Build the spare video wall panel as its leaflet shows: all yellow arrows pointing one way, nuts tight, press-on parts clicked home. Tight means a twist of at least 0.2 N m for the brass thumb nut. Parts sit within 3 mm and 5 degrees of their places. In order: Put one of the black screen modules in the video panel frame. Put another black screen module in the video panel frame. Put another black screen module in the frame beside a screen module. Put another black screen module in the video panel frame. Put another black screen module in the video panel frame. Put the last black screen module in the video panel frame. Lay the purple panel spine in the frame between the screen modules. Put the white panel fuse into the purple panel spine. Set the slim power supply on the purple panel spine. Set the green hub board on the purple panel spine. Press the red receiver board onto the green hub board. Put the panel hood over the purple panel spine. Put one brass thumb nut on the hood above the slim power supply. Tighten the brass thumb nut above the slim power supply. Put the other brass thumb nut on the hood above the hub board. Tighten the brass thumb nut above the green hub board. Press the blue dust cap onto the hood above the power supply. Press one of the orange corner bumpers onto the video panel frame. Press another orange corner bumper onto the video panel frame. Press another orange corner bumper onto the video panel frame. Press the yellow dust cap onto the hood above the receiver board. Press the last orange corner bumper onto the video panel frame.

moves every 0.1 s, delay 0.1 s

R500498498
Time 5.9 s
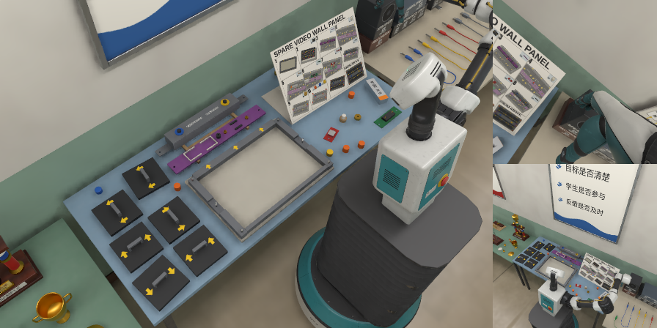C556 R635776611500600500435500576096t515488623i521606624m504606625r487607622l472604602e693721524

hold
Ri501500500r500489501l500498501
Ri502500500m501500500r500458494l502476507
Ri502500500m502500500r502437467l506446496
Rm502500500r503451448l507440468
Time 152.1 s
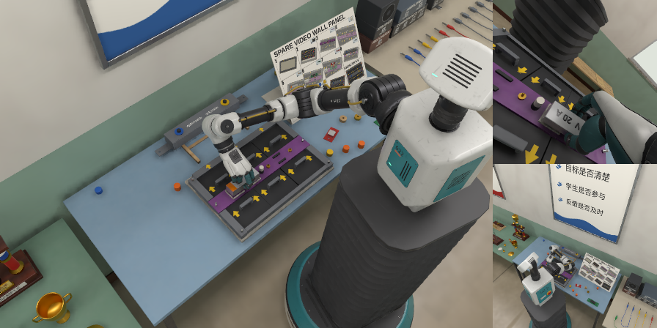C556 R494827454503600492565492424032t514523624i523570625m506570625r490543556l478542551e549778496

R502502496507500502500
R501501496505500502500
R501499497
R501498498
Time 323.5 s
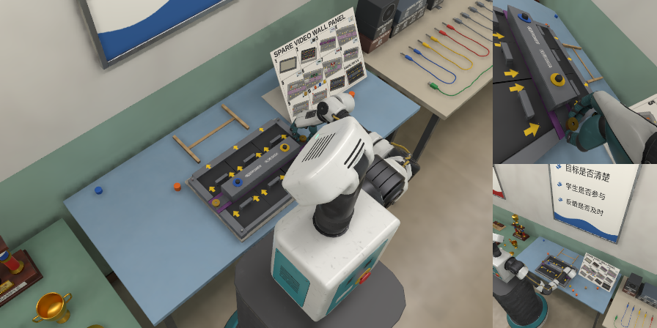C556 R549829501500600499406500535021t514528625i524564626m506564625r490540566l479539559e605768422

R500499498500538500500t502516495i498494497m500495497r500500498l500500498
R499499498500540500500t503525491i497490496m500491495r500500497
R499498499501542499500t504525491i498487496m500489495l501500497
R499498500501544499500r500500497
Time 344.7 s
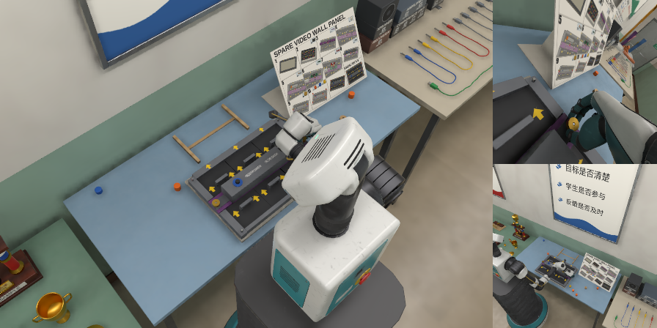C556 R548830501499600500565500576017t514531624i524562625m506564625r490540563l479539556e570786410

R500498499499554499500t504520494i498489497m500490497l500500498
R500498499499554499500t505519494i498490497m500491497r500500497l500500498
R500498498500554500500t506520493m500490496l500500498
R500498498500542500500t508523492i498488496m500488495r500501497l500501498
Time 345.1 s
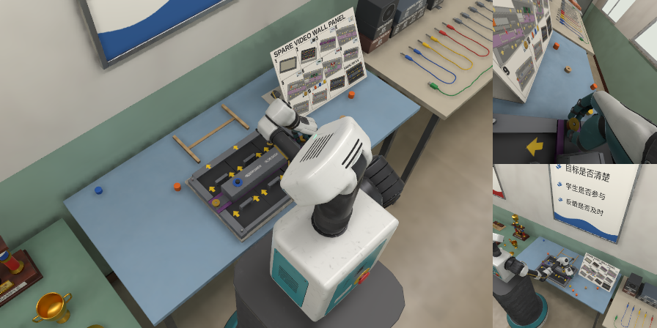C556 R548830501500600500600500508017t511531623i524561625m506564625r491540559l479540554e552777423

R500498497500522500500t509526490i497487495m500486494l500501498
Rt510527490i497486495l500501498
Rt511527490r499501499
Rr499501499l500501499
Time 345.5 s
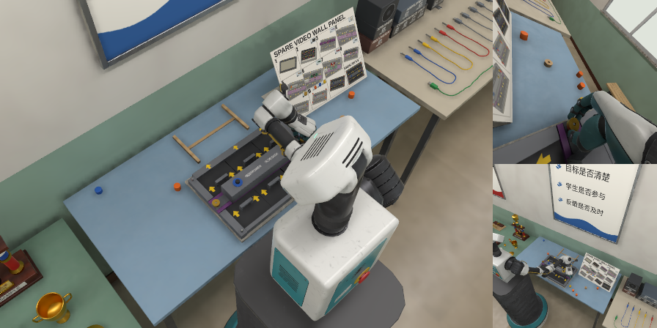C556 R549830501500600500599500489016t511531624i525560625m507564625r490541557l478541551e549773427

R500498498500499500500t509521493i497490496m499489495
R500498498500494500500t503507498i499497499m500496499r501500500
R500498498500487500500t500499500i500501500m500501500r501499501l500499501
R500498498500471500500t500497500i500503500m500503500
R500498498500456500500t499496500i500505500m500505500
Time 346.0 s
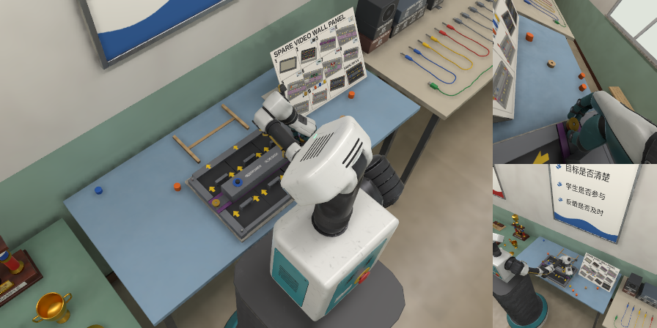C556 R548830501500600500600500502020t511529624i526562625m507565625r491541557l478541552e553778423

R500498499500448500500t501495500i500507500m500506500r500499502l501499503
R501498499500446500500t503496500i499506500m500503500r499501504l500499503
R500498499501447500500t504498501i498503500m499500500r499500505
R500498499501450500500m500499500r500499504l500500502
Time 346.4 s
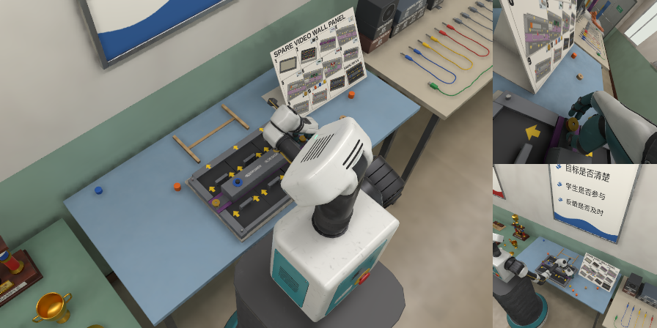C556 R549830501501600499573500569031t513524624i525570625m507571625r490541560l478540555e569786410

R499498499501468501500m500499500r500498503
R499498499500487501500t500501500r500500502l501500502
Rr500500502
Rl500500502
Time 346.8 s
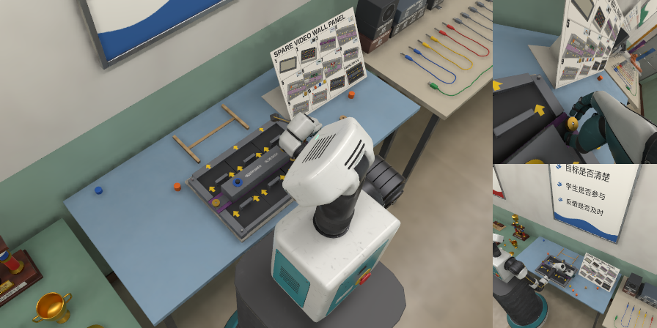C556 R549829501500600500541500591030t515524625i524570625m506569625r490540564l479540557e577787407

Rr500500501
Rl500500502
hold
R500498500
Rl500499501
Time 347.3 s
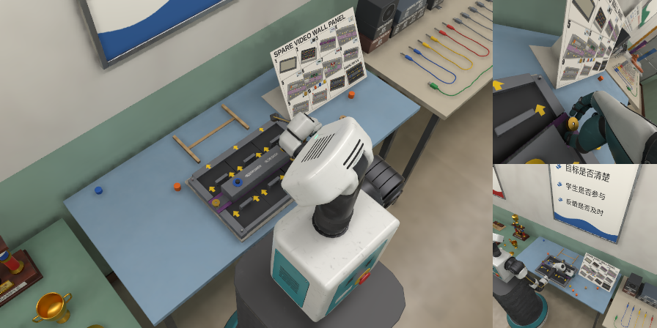C556 R549829501500600500541500591030t515524624i524570625m506569625r490540566l478540559e578787407

R499498500
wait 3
Rt500505500i500496500m500495500
hold
R499498499501501500500t500505500i500495500m500495500
